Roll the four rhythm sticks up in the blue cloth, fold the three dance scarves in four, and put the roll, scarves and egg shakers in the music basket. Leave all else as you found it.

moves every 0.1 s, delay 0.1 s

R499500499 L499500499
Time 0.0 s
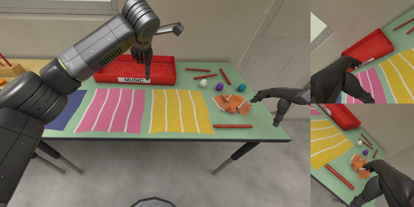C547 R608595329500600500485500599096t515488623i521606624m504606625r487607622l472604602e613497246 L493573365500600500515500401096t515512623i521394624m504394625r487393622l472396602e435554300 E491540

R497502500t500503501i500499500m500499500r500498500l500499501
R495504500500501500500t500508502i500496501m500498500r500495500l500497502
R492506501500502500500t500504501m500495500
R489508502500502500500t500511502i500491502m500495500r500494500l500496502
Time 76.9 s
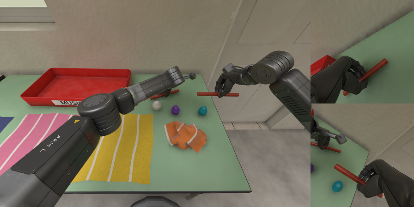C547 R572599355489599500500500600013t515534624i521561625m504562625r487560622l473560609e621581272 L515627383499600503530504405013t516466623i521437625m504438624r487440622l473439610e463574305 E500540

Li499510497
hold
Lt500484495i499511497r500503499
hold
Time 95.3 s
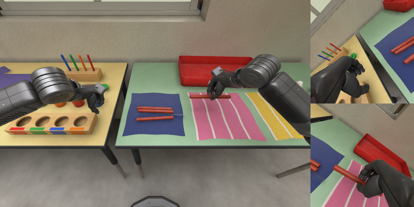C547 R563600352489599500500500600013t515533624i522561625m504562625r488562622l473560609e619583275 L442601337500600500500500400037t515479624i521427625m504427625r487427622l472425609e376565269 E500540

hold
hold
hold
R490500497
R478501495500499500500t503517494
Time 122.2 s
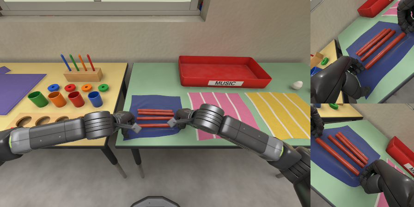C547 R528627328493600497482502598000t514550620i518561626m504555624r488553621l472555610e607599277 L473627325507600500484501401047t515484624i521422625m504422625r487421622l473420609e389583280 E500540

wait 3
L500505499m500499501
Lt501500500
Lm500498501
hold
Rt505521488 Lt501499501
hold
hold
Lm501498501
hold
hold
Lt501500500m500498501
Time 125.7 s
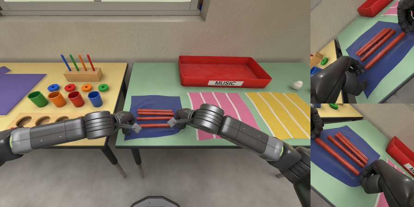C547 R528627328493600497482502598000t514550620i518561626m504555624r488553621l472555610e607599277 L473627325507600499484500401014t517460619i521435623m504429623r488428622l473426609e389583280 E500540

Lt497521509i501491504m500496503l500501500
L500505499t498520507i501493503m500497502r500501500l500501500
Lt499508502m500501502l500502500
Lt500504501i500500501m500499501r500502500
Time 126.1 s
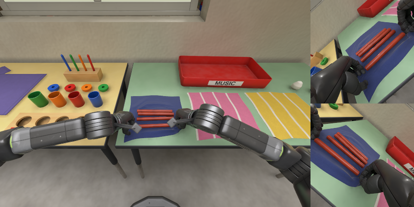C547 R528627328493600497482502598000t514550620i518561626m504555624r488553621l472555610e607599277 L473627325507600500484501401020t515468623i521434625m504431624r488431622l472428609e389583280 E500540

Li500499500m500500501r500503500l500504500
L500505498t500496499i500502499r500505500l500505500
Lt501489497i500506498m500501500
Lt502483495i500509498m500502500
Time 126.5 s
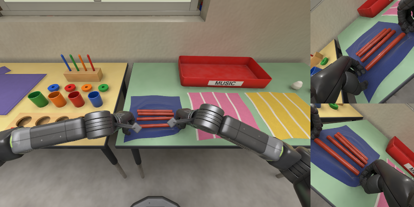C547 R528627328493600497482502598000t514550620i518561626m504555624r488553621l472555610e607599277 L473627325507600500484501401019t515468623i521435625m504433624r488435622l472433609e389583280 E500540

L500505499t503476490i499513496m500505498
Lt502479490i499511496m500506499r500501500l500501500
Lt498516505i500494502m500497502r500499500l500500499
R500501500500500500500 L500500500500500500500m500500503r500499500l500500499
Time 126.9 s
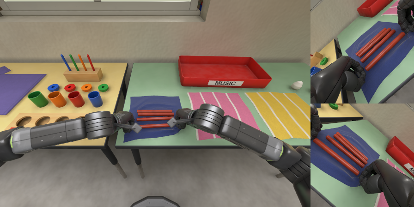C547 R528627328493600497482502598000t514550620i518561626m504555624r488553621l472555610e607599277 L473627325507600499484501401000t516451618i520442623m504438623r488437621l472435609e389583280 E500540

Lt500509504i500499501m500497502r500502500l500503500
Lt501488496i500506498m500501500r500503500
Lt503473489i500514495m500504498
Li500511496r500502500
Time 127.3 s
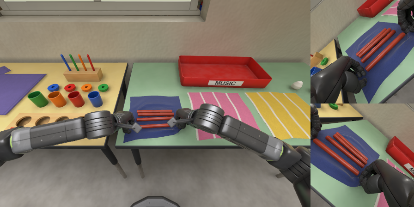C547 R528627328493600497482502598000t513550620i518561626m504555624r488553621l472555610e607599277 L473627325507600500484501401002t516457621i521443623m504437624r488439621l472437609e389583280 E500540

Lt499511505i500498503m500501502r500502500l500502500
L500498499m500500503r500502500
L500496499t500513505i500496502m500498503r500498500l500498500
L500496499t500509501i500496500
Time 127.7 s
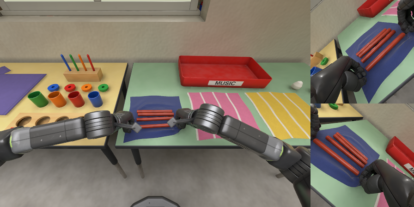C547 R528627328493600497482502598000t513550620i518561626m504555624r488553621l472555610e607599277 L473627325507600499484501401005t515461624i521442626m504440625r488441621l472439609e389583280 E500540

L500497499t500507501i500496500m500497500r500495500l500495500
L500498499t500507500i500496499m500496499r500495500l500495500
L500499498i500497500m500497499r500497500l500497500
L500500496t500506500i500494500m500495500r500495500l500495500
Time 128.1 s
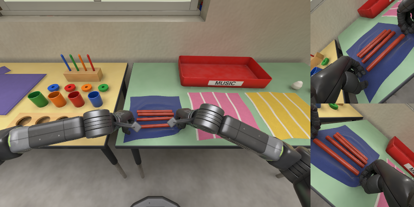C547 R528627328493600497482502598000t513550620i518561626m504555624r488553621l472555610e607599277 L473625325507600499484501401018t515469624i521437625m504436625r488436621l472434609e389582280 E500540

L500501494t500504500i500497500m500497500r500497500l500497500
L500501493t500507500i500493500m500493500r500493500l500493500
L500501493t500504500i500497500m500497500r500497500l500497500
L499501493t500508500i500492500m500493500r500493500l500493500
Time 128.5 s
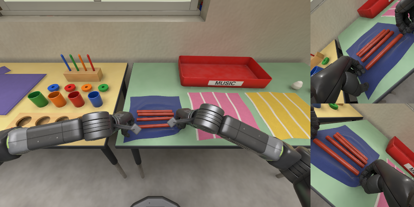C547 R528627328493600497482502598000t513550620i518561626m504555624r488553621l472555610e607599277 L473625323507600499484501401031t515476624i521430625m504430625r488429621l472427609e388582280 E500540

L499501493t500503500i500497500m500497500r500497500l500497500
Lt500507500i500493500m500493500r500493500l500493500
L500502497m500495500
L500504498
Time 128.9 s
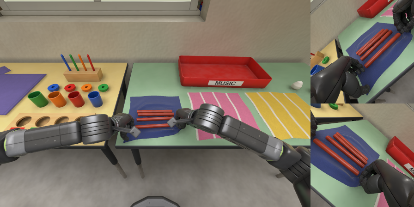C547 R528627328493600497482502598000t513550620i518561626m504555624r488553621l472555610e607599277 L473625321507600499484501401042t515482624i521425625m504425625r488424622l472422609e388582279 E500540

L500505499
hold
hold
hold
